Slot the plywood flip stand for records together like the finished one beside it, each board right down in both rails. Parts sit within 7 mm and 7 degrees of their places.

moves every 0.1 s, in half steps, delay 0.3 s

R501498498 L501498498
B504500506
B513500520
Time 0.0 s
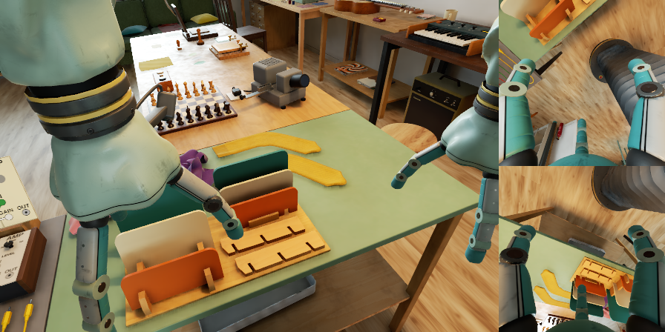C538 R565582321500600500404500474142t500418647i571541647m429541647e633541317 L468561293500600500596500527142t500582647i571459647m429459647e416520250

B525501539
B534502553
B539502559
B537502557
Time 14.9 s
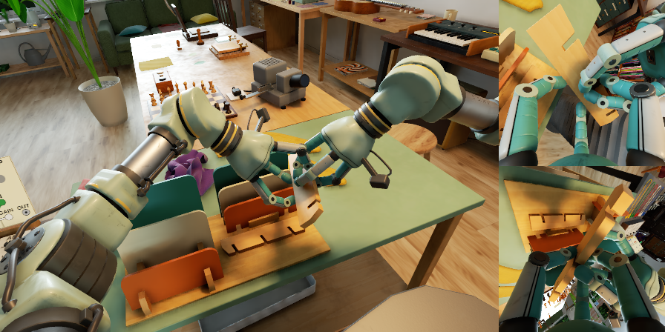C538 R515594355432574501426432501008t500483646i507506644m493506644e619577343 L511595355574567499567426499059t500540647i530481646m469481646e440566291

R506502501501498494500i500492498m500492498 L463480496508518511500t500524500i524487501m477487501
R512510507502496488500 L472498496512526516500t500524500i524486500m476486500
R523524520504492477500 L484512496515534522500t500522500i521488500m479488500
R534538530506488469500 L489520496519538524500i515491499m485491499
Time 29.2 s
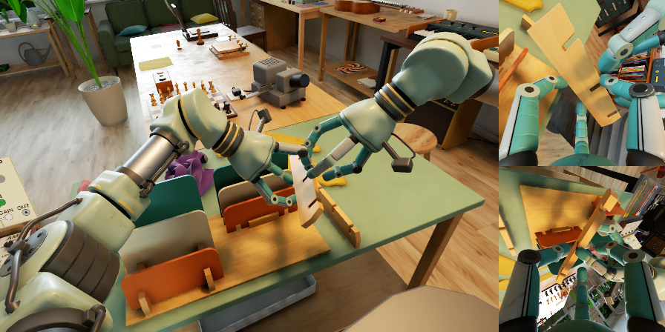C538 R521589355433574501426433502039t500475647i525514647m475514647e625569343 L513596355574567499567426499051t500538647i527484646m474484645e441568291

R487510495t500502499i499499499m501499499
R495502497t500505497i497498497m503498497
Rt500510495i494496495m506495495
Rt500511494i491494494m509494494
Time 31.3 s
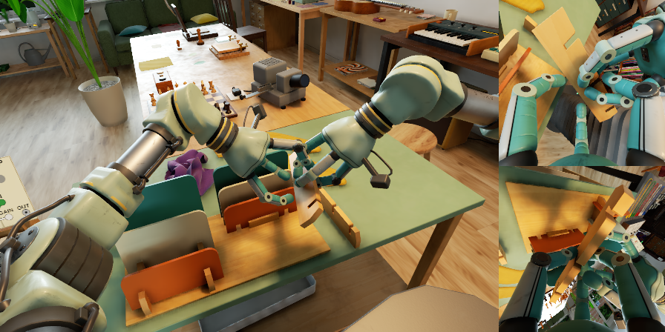C538 R516595355433574501426433502011t500484647i510507644m490507644e621573344 L508592354574567499567426499073t500547646i537478646m463478646e439565290

R548528524505490478500 L393478457
R570544539504486468500 L386484453
R588554548506484460500 L386484451
R596562553506482455500 L384486450
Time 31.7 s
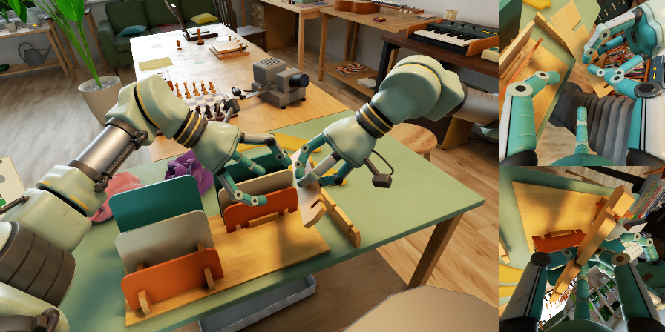C538 R519597356436577500423436499010t500485647i509508643m492508643e622572343 L494588351574567499567426499076t500546647i540477647m460477647e430562285

R602566556507482454500 L384486450
R603566557508480452500 L384486450
R603566557508480452500 L387488452
R603566557508480452500 L395488454
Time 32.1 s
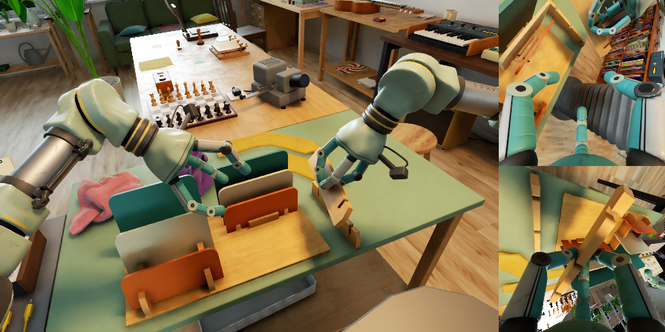C538 R536609366458591498410458488009t500485646i508508643m493508643e626567343 L474586343574567500567426499076t500546647i540477647m460477647e419560275

R603568557508480452500 L414488462
R602568556510482453500 L437490470
R595566552509482455500 L462494481
R584562546508484461500
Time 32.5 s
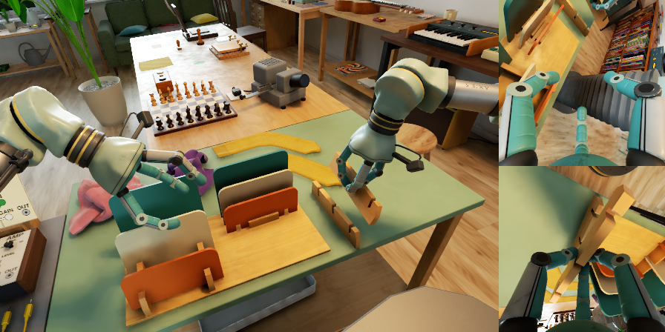C538 R551619374480598498405480478009t500485646i508508643m493508643e626564343 L459584337574567500567426499076t500546647i540477647m460477647e411557267

R562556532505488471500m503493497
R539550519503492481500
R520540509
R508532502503498495500
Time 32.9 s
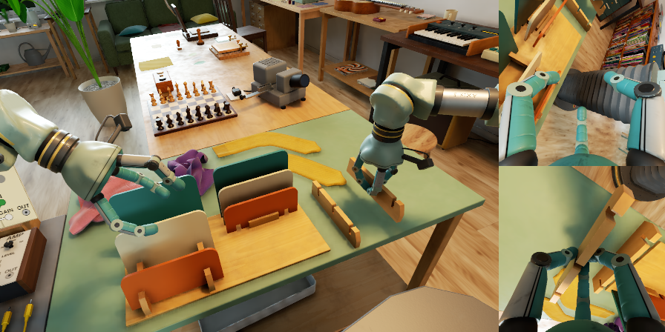C538 R567631383503600501405503468009t500485646i508508643m493508643e625564344 L454584335574567499567426499076t500546647i540477647m460477647e410555265

R503520499
hold
hold
R499498497
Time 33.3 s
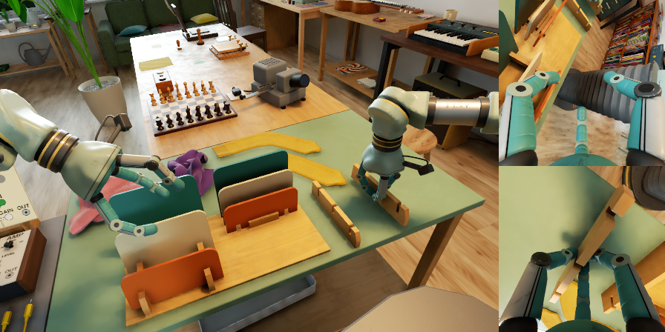C538 R569636384506600502406507467009t500485646i508508643m493508643e624566344 L454584335574567499567426499076t500546647i540477647m460477647e410555265

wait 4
Ri497493497m502493497 L502498496
hold
hold
L500498496
hold
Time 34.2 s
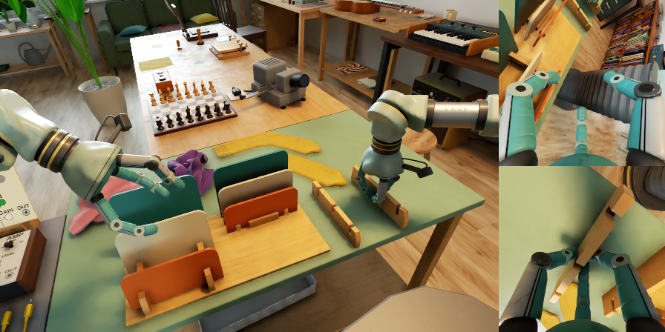C538 R569636384506600502406507467009t500485646i508508643m492508643e624566344 L454584335574567499567426499076t500546647i540477647m460477647e410555265

hold
R499498497
R501500498501502498500
R502506496
R504508497502502496500
R502510496
R502508496
hold
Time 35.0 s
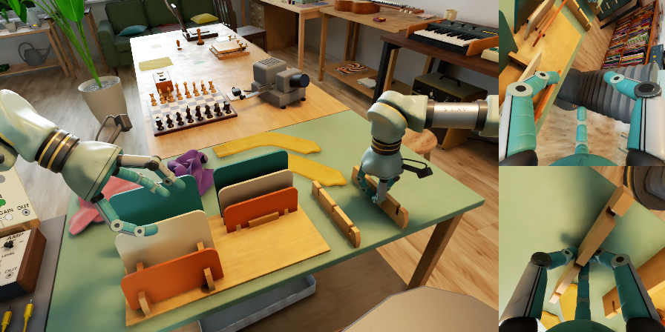C538 R569637384507600503406507468009t500485646i508508643m492508643e623567344 L454584335574567499567426499076t500546647i540477647m460477647e410556265

hold
R499498497
hold
hold
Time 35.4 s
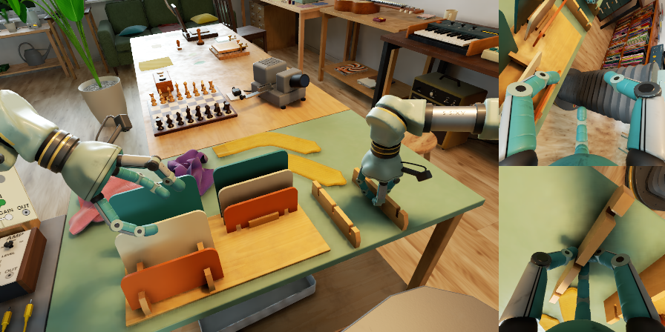C538 R569639384508600503406509468009t500485646i508508643m492508643e623567344 L454584335574567499567426499076t500546647i540477647m460477647e410556265

R499496497t500506498i499496499m501496499
R499494497t500501500i500500501m501500500
R499492497t500499500i501501500m499501500
R499488497t500498499i503501500m497501500
R499476497t500496499i504502500m496502500
R499462497t500491499i509504501m490504501
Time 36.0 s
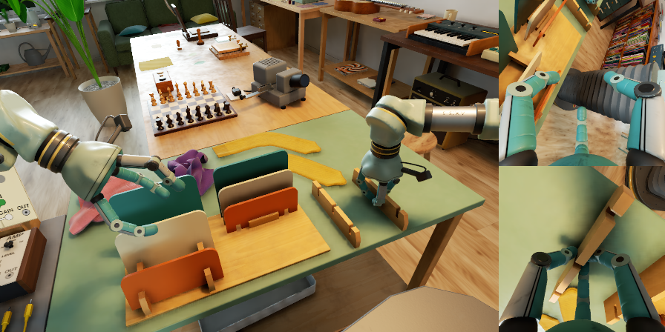C538 R569639384508600503406509468012t500483647i508509643m492509643e623567344 L454584335574567499567426499076t500546647i540477647m460477647e410556265

R493448496500496500500t500491500i511504502m488504502
R484438496498490499500i509503502m490503502
R463434496498478499500i506501502m494501502
R444436494498468499500i504500502m497500502
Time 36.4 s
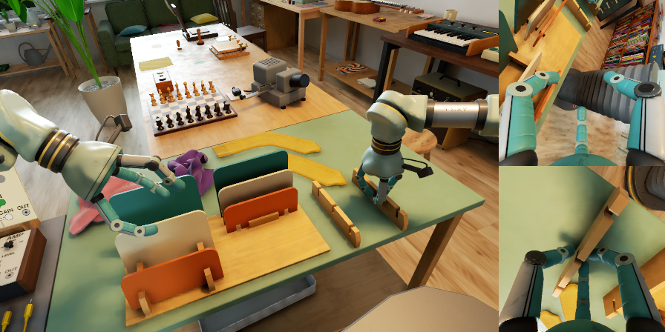C538 R569633384508600503406508467031t500474646i518513645m482513644e624565345 L454584335574567499567426499076t500546647i540477647m460477647e410556265

R426442493497458501500m498500501e443470533
R416444490497454501500
R412446490497450501500
R411446492497450501500
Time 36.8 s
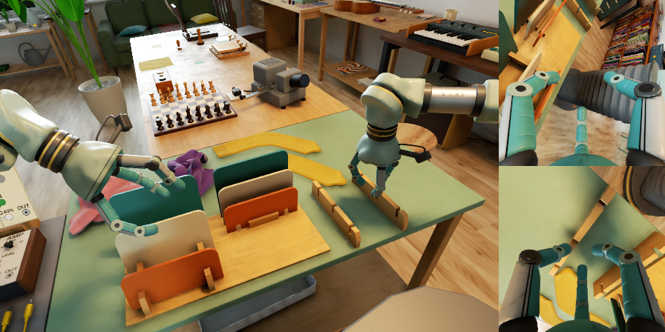C538 R562625384508600503412508454037t500473646i523513647m478513646e619561348 L454584335574567499567426499076t500546647i540477647m460477647e410555265

R409448491497448501500
R409446491499448502500
R409448491499448502500
R411446492497448501500
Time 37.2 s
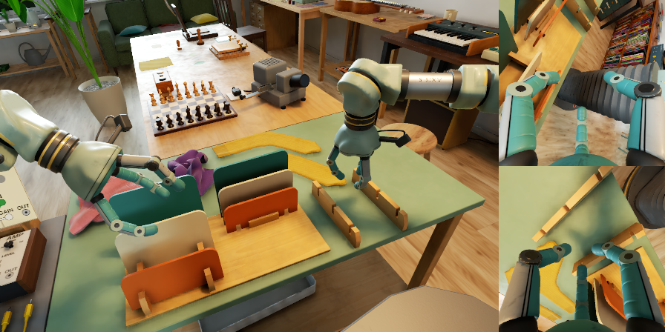C538 R547617383506600503428507431037t500473646i523513647m477513646e609556353 L454584335574567499567426499076t500546647i540477647m460477647e410555265

R411448492497448501500
R411448492497450501500
R409448491496450503500
R409446491496450503500
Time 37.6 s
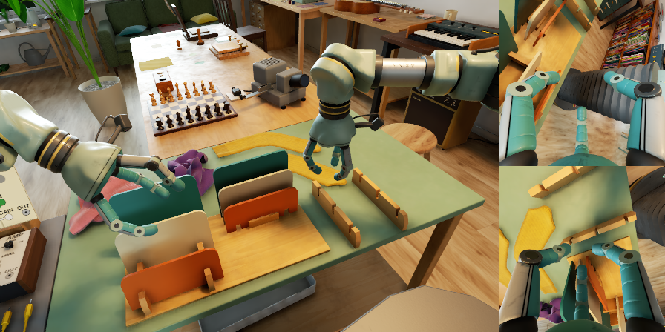C538 R531608382504600504453505412038t500473646i523513647m477513646e597551356 L454584335574567499567426499076t500546647i540477647m460477647e410555265

R410448489496448503500
R411448492499448502500
R411450492499448502500
R412456497499448502500
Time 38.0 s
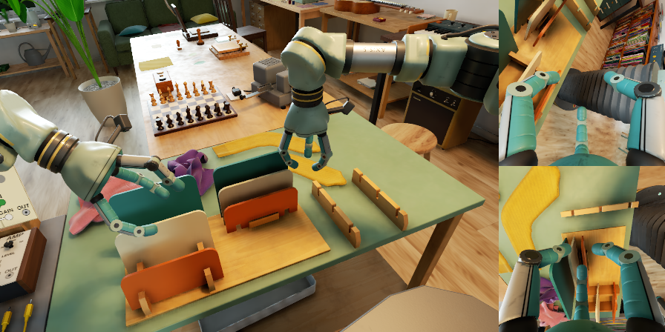C538 R518601381503600502476503403038t500473646i523513647m477513646e584545358 L454584335574567499567426499076t500546647i540477647m460477647e410555265

R412472506497448501500
R415488517497450501500
R422506526497452501500
R432516529498458504500
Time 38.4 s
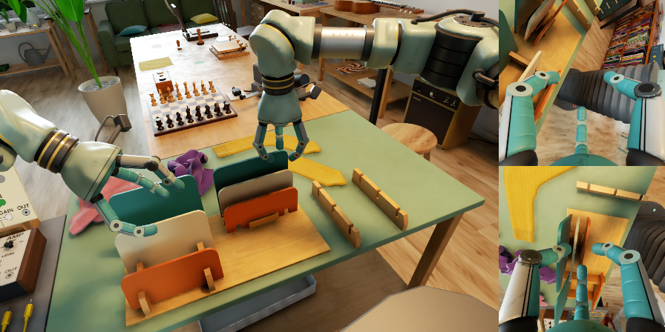C538 R502594381501600501508501400038t500473646i523513647m477513646e570539357 L454584335574567499567426499076t500546647i540477647m460477647e410555265

R451516523499468502500
R469512515501480503500
hold
R496500503
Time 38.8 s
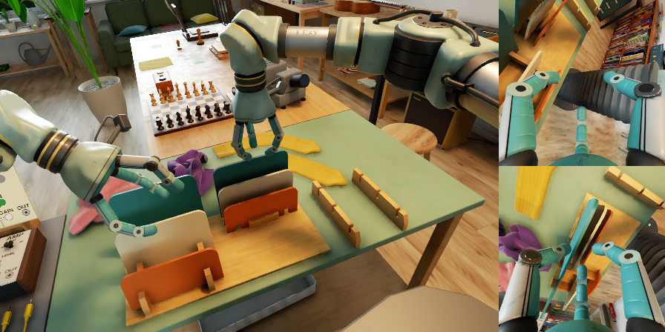C538 R492596385501600500528500404038t500473646i523513647m477513646e556539355 L454584335574567499567426499076t500546647i540477647m460477647e410555265

R500498500500498500500
hold
hold
hold
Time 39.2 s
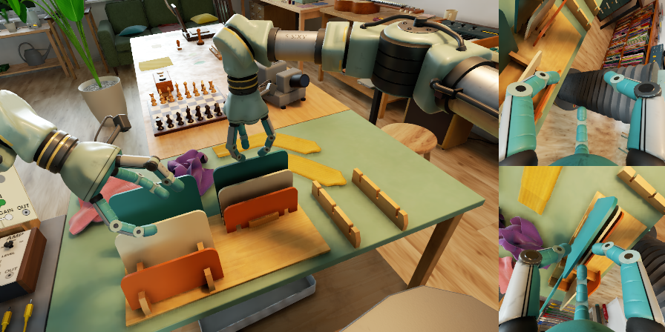C538 R490597386500600500533500406038t500473646i523513647m477513646e554539354 L454584335574567499567426499076t500546647i540477647m460477647e410555265

R505504496
R505510496
R505524496
R505534496
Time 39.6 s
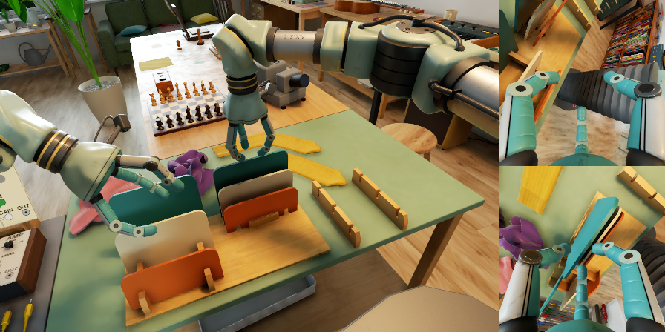C538 R490597386500600500533500406038t500473646i523513647m477513646e553539354 L454584335574567499567426499076t500546647i540477647m460477647e410555265

R504542497
R504540497
R502530496
R502518496
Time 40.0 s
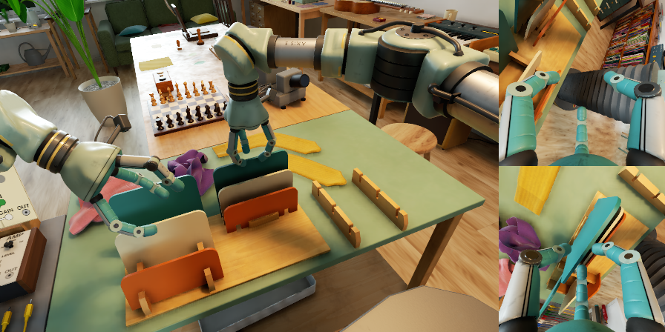C538 R490602386500600500533500406038t500473646i523513647m477513646e554542354 L454584335574567499567426499076t500546647i540477647m460477647e410555265

R502510496
hold
hold
hold
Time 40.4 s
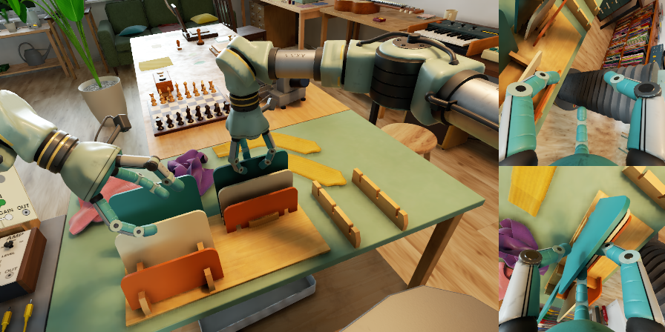C538 R490607386500600500533500406038t500473646i523513647m477513646e554545355 L454584335574567499567426499076t500546647i540477647m460477647e410555265

hold
hold
R504496497
R505496498
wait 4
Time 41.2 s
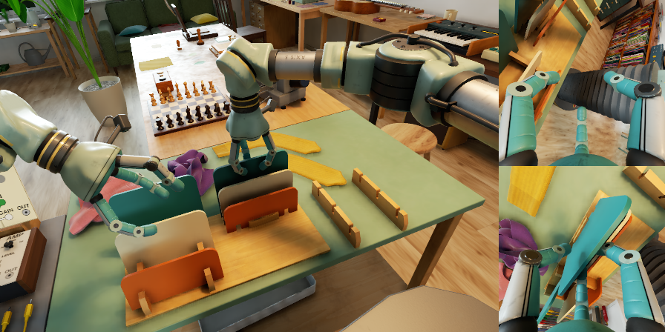C538 R490607386500600500533500406038t500473646i523513647m477513646e554545355 L454584335574567499567426499076t500546647i540477647m460477647e410555265

Rt500508502i493496500m506496501
Rt500512500
Rt500513499i492496500m507496501
Rt500516495i494497499m506497499
Rt500516494m504498499
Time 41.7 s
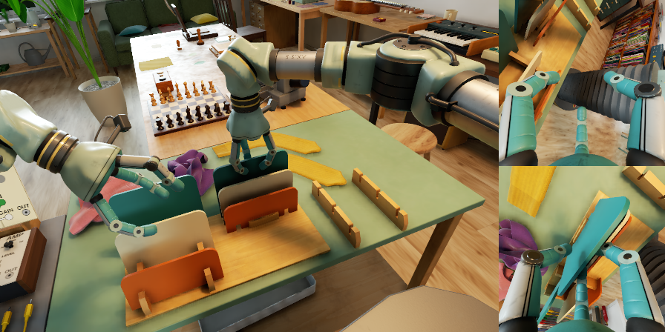C538 R491607386500600500533500406027t500479648i519511647m481511647e554545355 L454584335574567499567426499076t500546647i540477647m460477647e410555265

Rt500516494i498499500
Rt500515494i498497500m503497499
Rt500515494i497493499m504493499
Rt500516491i496489497m506488497
